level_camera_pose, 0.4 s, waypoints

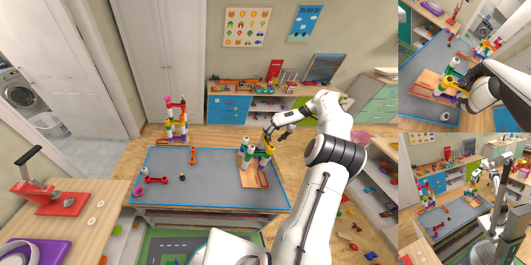R 449 577 575, 0 100 0, -98 0 21, 34, tips 21 39 176, 34 94 178, 9 95 177, -14 58 92, -31 57 82. Base. Camera 1633, 0 68 74, 100 0 0
R612644394500600500402500521034t500500500i500500500m500500500r500500500l500500500 B500500500

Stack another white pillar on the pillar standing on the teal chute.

R625647394500600500412500548050t500492500i500508500m500508500r500499501l501499502
